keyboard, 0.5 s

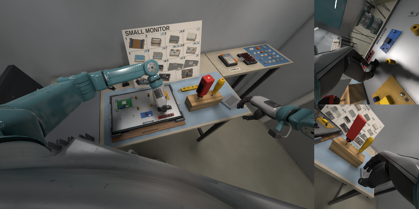R 387 437 234, -3 99 17, -16 -17 97, 34, tips 15 23 125, 21 72 125, 4 71 125. L 40 514 302, 33 94 8, -21 -1 98, 8, tips 16 -31 124, 15 -62 125, 6 -45 63. Base. Head 16 58. Camera 563, 0 85 53, 100 0 0

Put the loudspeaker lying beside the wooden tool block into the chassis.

L> f2 x8 thumb -1 11 3 index -2 -10 3
